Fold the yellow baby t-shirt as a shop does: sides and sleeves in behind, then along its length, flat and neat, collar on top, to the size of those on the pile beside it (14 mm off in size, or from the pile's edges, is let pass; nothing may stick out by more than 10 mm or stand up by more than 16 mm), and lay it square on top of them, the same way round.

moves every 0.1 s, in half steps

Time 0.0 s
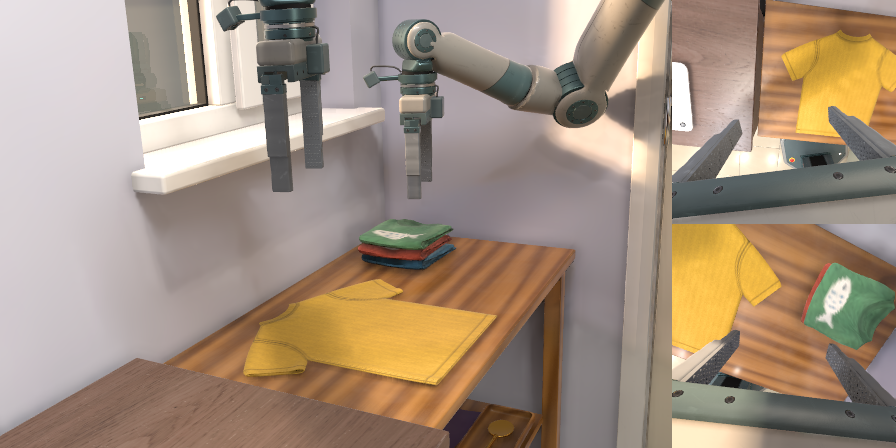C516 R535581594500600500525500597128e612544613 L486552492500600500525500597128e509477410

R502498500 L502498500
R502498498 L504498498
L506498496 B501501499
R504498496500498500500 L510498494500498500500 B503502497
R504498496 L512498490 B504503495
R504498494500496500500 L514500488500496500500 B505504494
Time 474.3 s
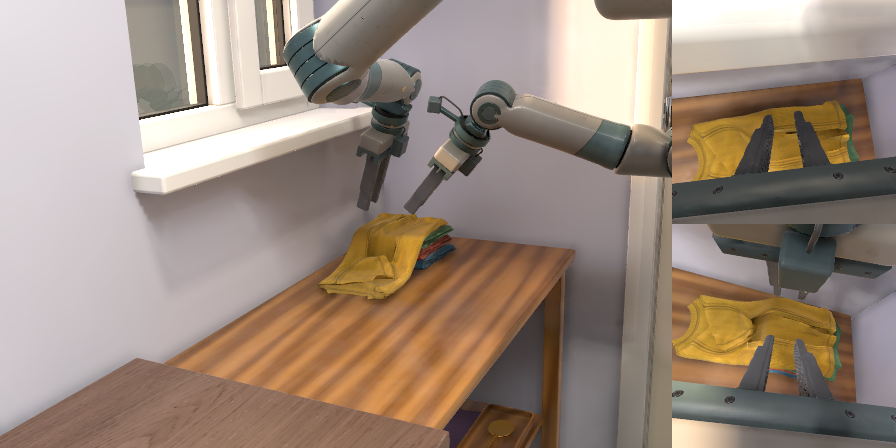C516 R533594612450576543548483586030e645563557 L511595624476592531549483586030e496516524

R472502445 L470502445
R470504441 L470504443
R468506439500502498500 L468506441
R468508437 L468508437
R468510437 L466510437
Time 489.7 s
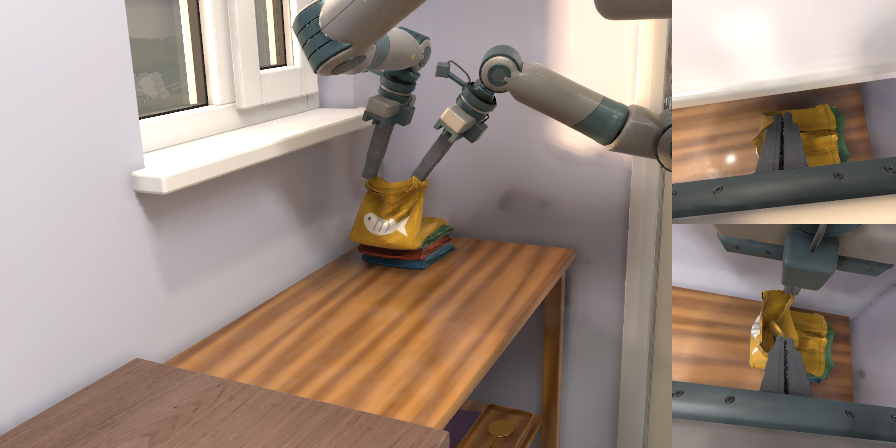C516 R535581614447578533549497587002e648561575 L512582628470593520549497587002e500508536

Re465512409
Re470508431
hold
hold
hold
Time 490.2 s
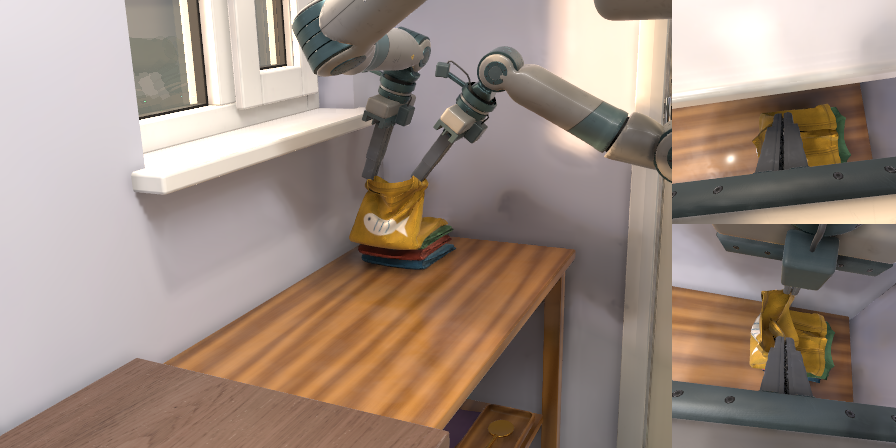C516 R535581614447578533549496587002e643563562 L512582628470593520549497587002e500508536

hold
hold
R504500502 L504498502
R508502508 L506500508
R512504514 L510502514
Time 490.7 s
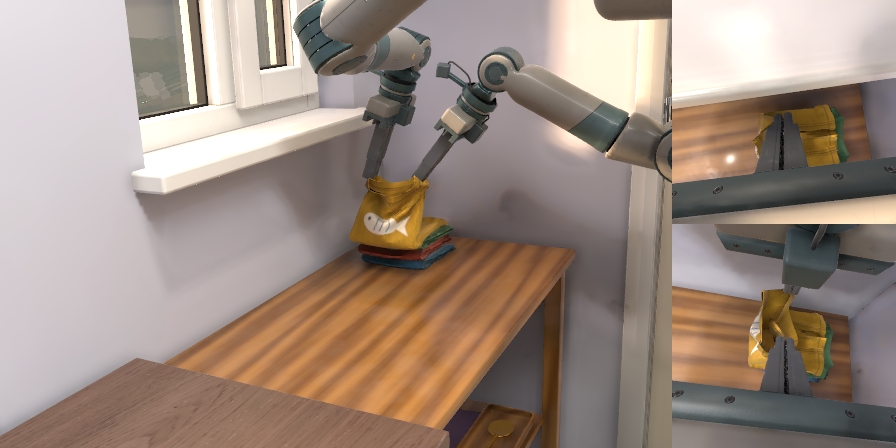C516 R536581615447578533549496587002e644563562 L513582628470593520549497587002e500508537

R513504520 L513504520
R515506522 L515506522
R517510524 L515510524
R519514525 L515512526
R519516527 L517516528
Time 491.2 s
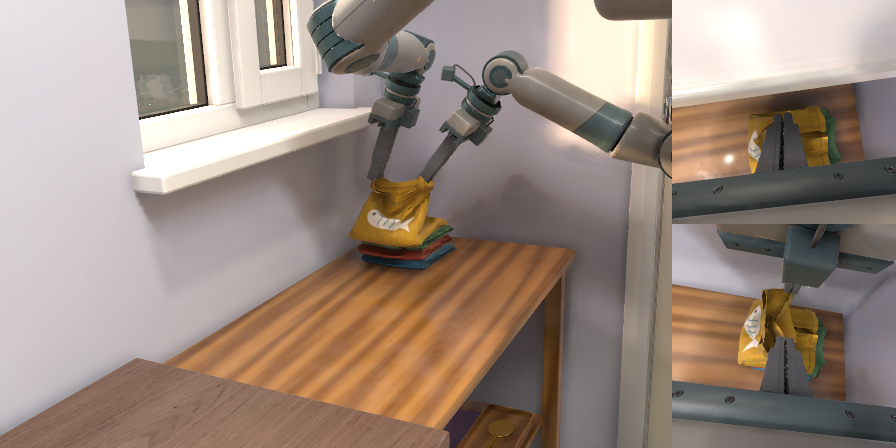C516 R539583620447578533549496587002e647563565 L515584634470593520549497587002e505508541

R519518527 L517518528
R519520529 L517520528502500500500
R519526529502500500500 L515526526
R517532526 L515530528504500498500
R517536524 L515536524
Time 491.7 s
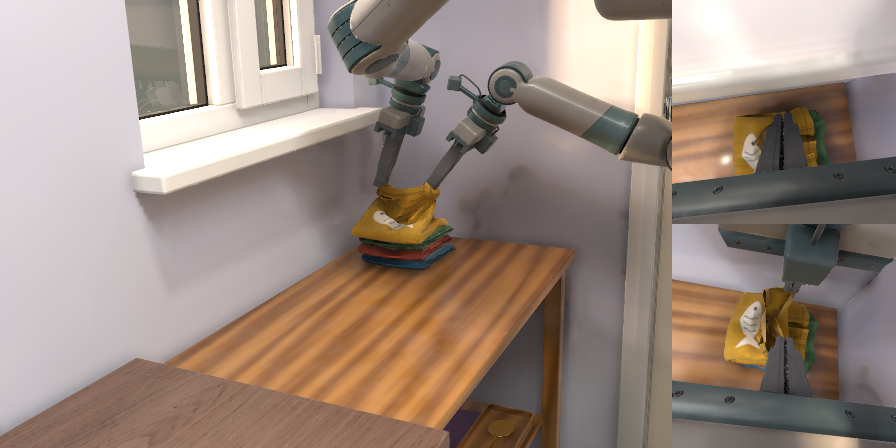C516 R543589626447578533549496587002e651563568 L519590640470593521549496587002e512509546

R517536522504500500500 L513536524
R515534518 L513534518
R512532514 L512530516
R510526512 L510526512
R508524510 L506522510502500500500
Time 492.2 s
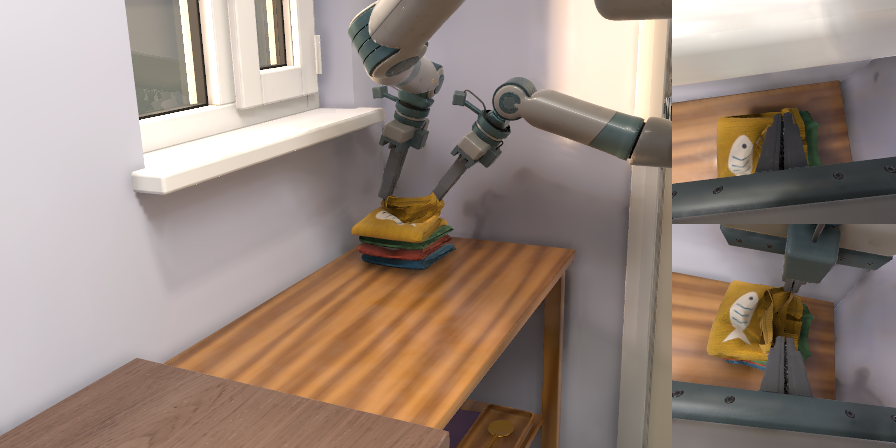C516 R545596630447577535549495587002e655563569 L521597644471593521549496587002e520511550

R508520508500500498500 L506520508
R506518506 L506516506
R504514504 L504514504
R504512502 L502510504
R502508502 L502508502
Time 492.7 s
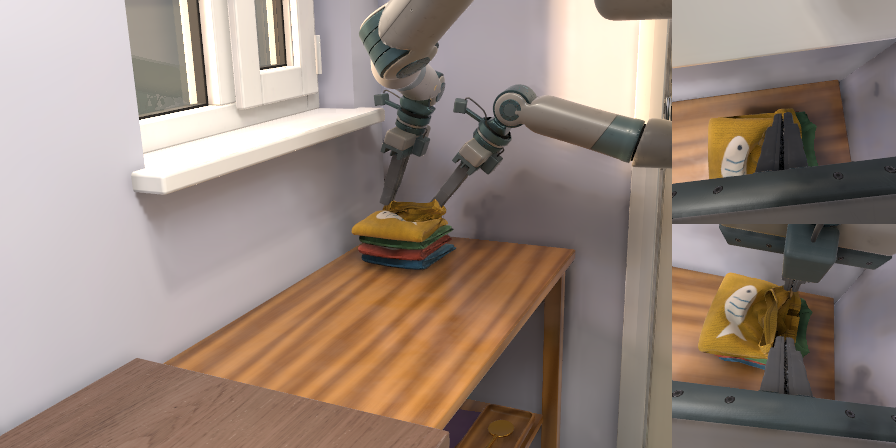C516 R546599632447578534549495587002e656562570 L522601646471593521549495587002e524511552

R502506500 L502506500
hold
R500500498
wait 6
R502500498 L500498498
R502502500 L500500500
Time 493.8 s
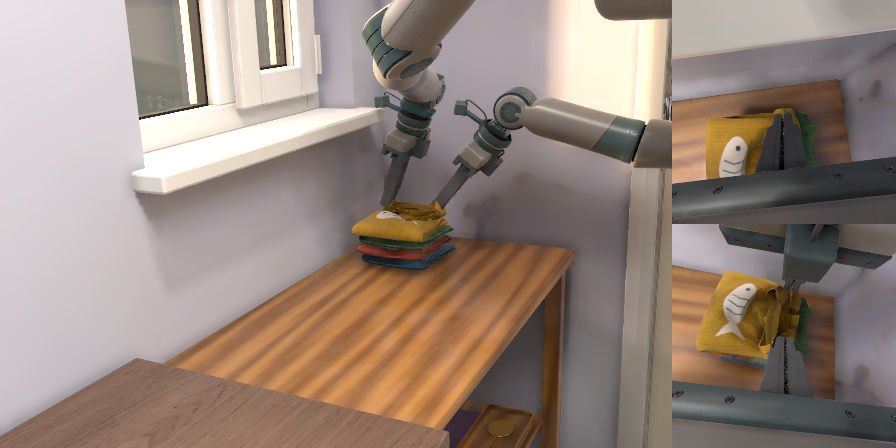C516 R547601632447578534549495587002e657562570 L522602646471593522549495587002e525512552

R504504504 L502504502
R504506504 L504506504
R506508506 L506508504
R506510504 L506508506
R506510504 L504510504
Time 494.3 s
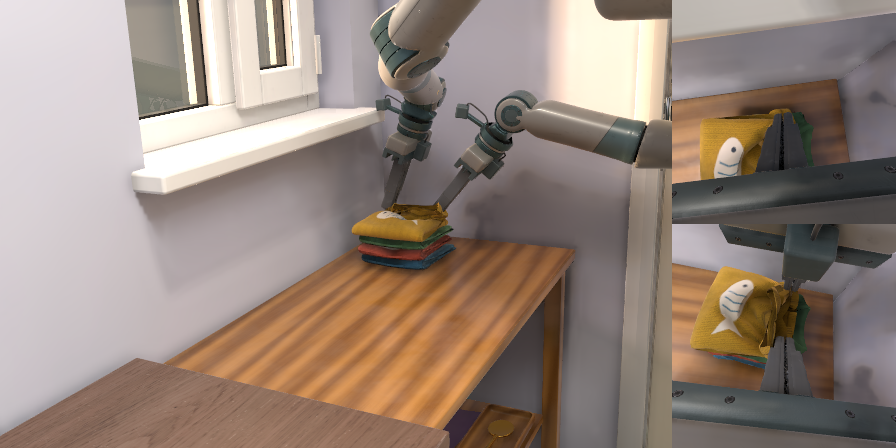C516 R548603634447578534549495587002e657562571 L523604648471593522549495587002e529512554

R504510504 L504510504
R504508504 L504508502
R502508502 L504508502
R502506502 L502506500
R502506500 L500506498
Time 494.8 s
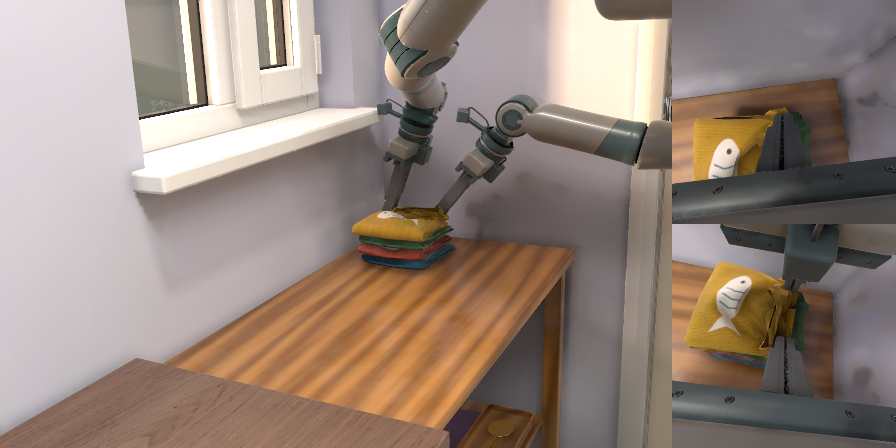C516 R548604635447578534549495587002e658562571 L523606649471593522549495587002e532512555

hold
R500502498
hold
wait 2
L502498498
R502498500500500500510 L502498500500500498510
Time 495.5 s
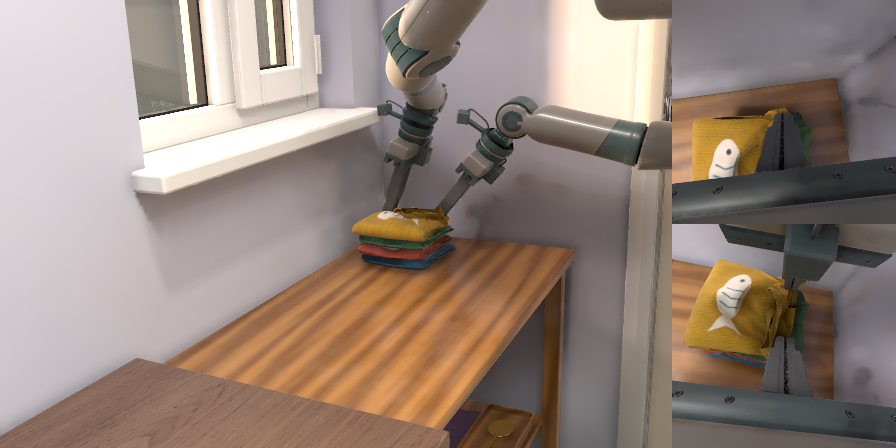C516 R548605635447578534549495587002e658562571 L523606649471593522549495587002e533512556

R502498502500500500506 L502498500500500498506
L502498502
R502498502500500500504 L502498500500500500504
R502496500500500500506 L502498500502500500506
R502496500
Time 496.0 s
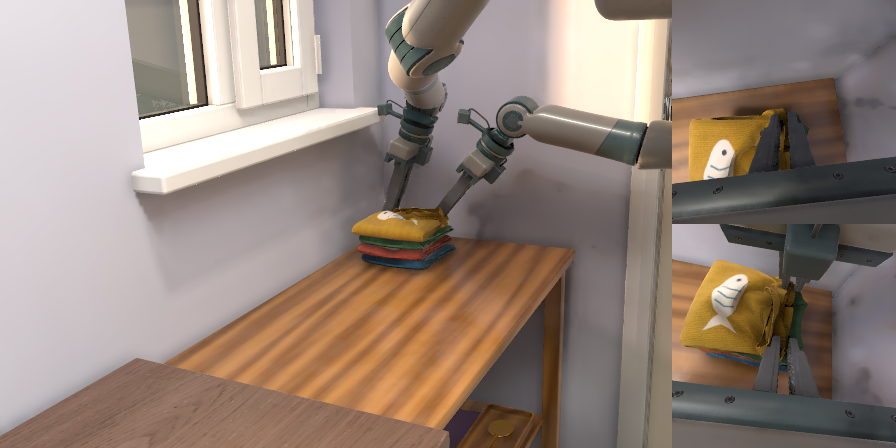C516 R549605636447578534549495587012e658562572 L524606650471593521549495587012e535511556

L500498498
R502498500502500500500
R502498502 L502496500
R504498504 L504496502502500500500
R504496506502500498500 L506496504502500498500
